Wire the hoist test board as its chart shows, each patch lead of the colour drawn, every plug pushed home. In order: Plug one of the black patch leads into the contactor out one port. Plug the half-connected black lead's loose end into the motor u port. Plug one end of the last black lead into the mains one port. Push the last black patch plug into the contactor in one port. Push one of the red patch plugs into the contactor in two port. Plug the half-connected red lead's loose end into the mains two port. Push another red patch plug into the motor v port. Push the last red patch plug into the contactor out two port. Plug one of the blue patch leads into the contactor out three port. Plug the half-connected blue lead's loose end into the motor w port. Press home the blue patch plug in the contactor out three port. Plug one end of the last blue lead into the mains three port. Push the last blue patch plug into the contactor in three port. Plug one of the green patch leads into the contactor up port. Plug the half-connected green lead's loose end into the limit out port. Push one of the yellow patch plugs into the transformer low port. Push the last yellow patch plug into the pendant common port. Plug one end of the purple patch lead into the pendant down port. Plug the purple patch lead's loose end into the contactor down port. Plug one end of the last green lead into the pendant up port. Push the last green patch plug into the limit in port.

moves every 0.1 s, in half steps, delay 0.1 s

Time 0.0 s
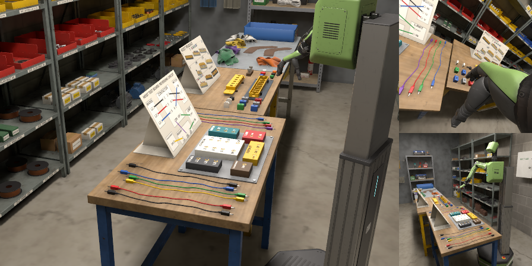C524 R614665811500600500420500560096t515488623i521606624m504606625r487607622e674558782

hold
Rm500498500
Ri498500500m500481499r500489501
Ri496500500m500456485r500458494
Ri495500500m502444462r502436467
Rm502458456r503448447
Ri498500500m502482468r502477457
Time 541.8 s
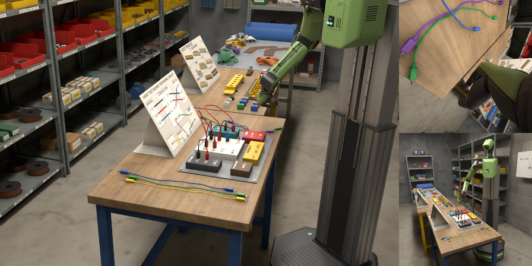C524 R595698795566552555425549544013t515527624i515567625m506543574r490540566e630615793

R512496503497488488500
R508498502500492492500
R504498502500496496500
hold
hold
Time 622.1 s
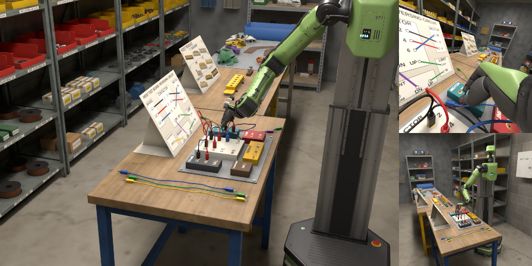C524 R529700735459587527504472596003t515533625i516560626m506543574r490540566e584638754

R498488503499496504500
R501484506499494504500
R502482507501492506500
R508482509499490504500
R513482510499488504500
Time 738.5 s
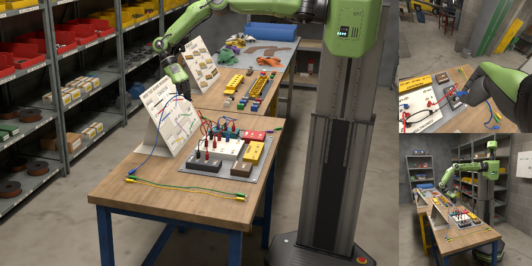C524 R491653689527596508537498407002t515535624i516558626m506545563r490543556e521565719

hold
hold
hold
hold
R506512487497498505500
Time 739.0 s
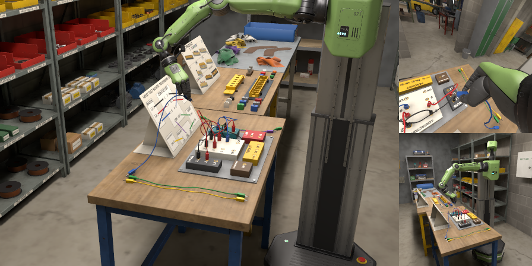C524 R491653689527596508537498407002t515535624i516558626m506545563r490543556e521565719

R511524473492496512500
R516536462491494518500
R520540456487492523500t501511497i503486495
R527542449485490526500t501513497i503485495
R532542445484490528500t501515495i503483493
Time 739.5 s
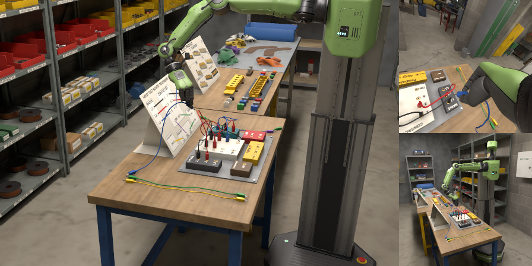C524 R494661680513599502543496410002t515534625i517557626m506545563r490543556e521564720

R538538446483490525500t502518494i502482493
R542532451483490525500t502521492i502480491
R545528458483488522500t503523491i503478490
R548522465481488521500t504525490i504476489
R550518469482490519500t504521492i503479491
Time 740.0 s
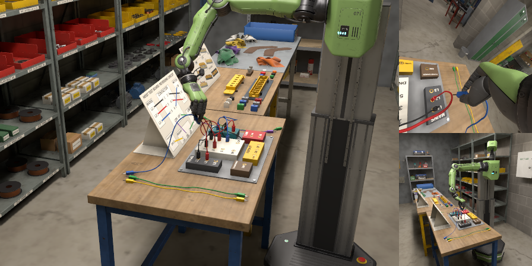C524 R504670667492599487553494415001t514535625i517557626m506545563r490543556e522567725

R553514471483492518500t503519493i502481492
R557512473483494515500t503521492i504479491
R557510473481496514500t503519493i504481492
R556506475479496513500t502512497i502488496r500501499
R555506479482496512500
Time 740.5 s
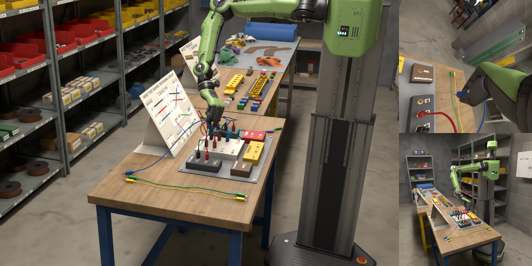C524 R517673659478593471559489420001t515535625i520556626m506545563r490543556e527575735

R548510494485494512500
R539518510488488514500t503513496
R530524527491482513500
R520528542494478513500
R511534556498476513500
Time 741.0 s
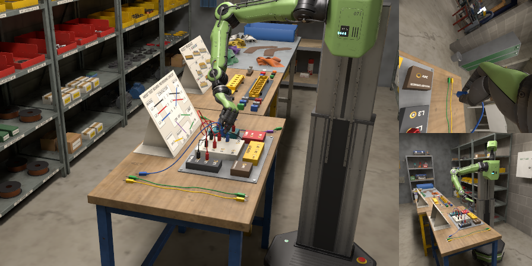C524 R528677660471586458568488428002t516534625i516557626m506545563r490544555e532583743

R508534560498478513500
R503536557498488513500
R497536548497502515500
R490532529499516512500
R487528513500524507500
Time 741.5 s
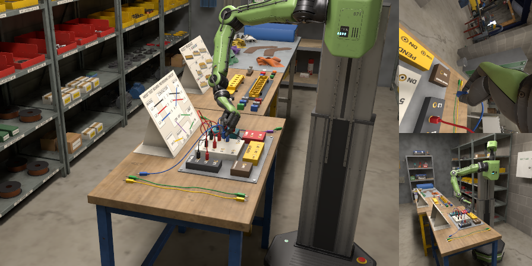C524 R528686674465581453576495435002t516534625i516557626m506545563r490544555e539589751

R487526501499530504500t501513496i503486495
R489526495499532504500t500512496i502487495
R491526492498532503500
R492526490498532503500
R495530489499532502500
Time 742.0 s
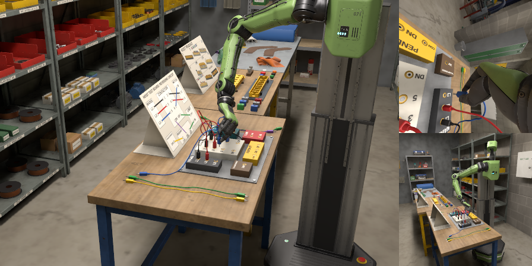C524 R524693674451579464556497417002t515534625i516557626m506545563r490544555e550601756

R497530486497530501500
R501528484498526499500
R503524485498522499500
R503520488498518499500
R504514491500512500500
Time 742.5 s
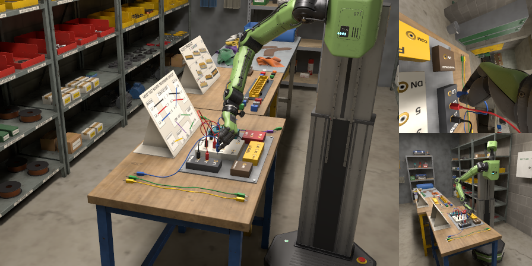C524 R524700671444579476534496406002t515534625i516557626m506545563r490544555e561615756

R502508494500506500500
hold
R500500500
hold
hold
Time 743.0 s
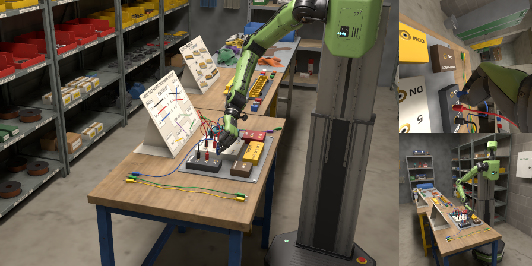C524 R524702670443579478530495405002t515534625i516557626m506545563r490544555e563617755

hold
hold
hold
hold
hold
R498504496502500504500
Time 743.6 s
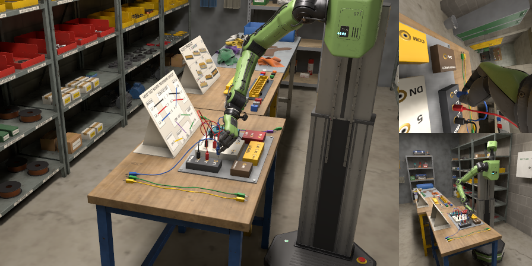C524 R524702670443579478531495405002t515534625i516557626m506545563r490544555e563616755

R496506495504500508500
R494508494503502507500
R497506493501504503500
R497506493500504500500
R498504496500504500500
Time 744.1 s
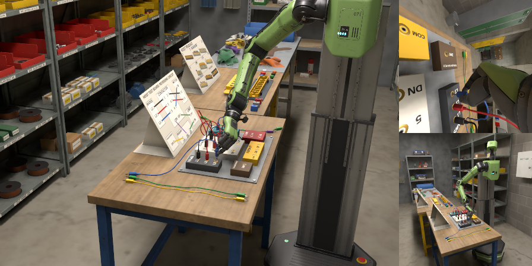C524 R523703669439577480529498404002t515534625i516557626m506545563r490544555e565620754

R498504496500504500500
R498504496500504500500
R498504496
R499504497500502500500
R498504499500502500500
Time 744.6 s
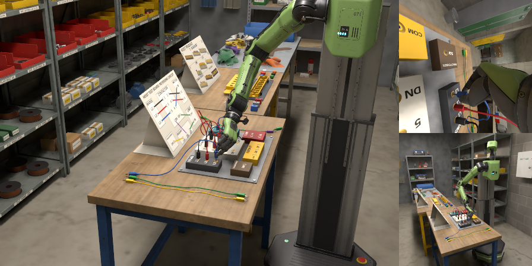C524 R522705668439577482526498403002t515534625i516557626m506545563r490544555e566622752

R500504500
R502504501
hold
hold
hold
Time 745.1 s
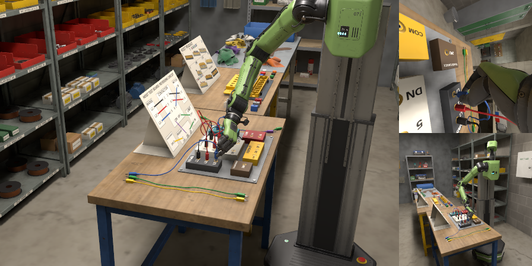C524 R522705668439577482525498403002t515534625i516557626m506545563r490544555e567622752

hold
R500502500
R499502502
R499502502
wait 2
R499506502502502501500t502519493i503483493m500500501r500499501
R499510502503502502500t503525490i504477490
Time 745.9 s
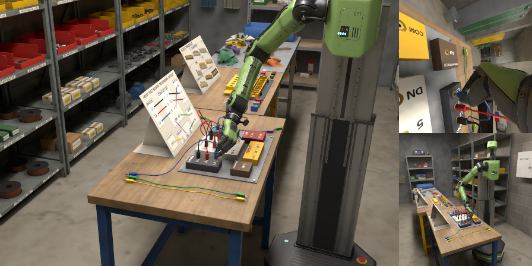C524 R522706668438577483525498403002t515534625i516557626m506545563r490544555e567623752

R499512502t504528488i505473487
R498512503502502501500t505530487i506470485
R497510505t505532485i506467483m500500499
R497510508503502499500
hold
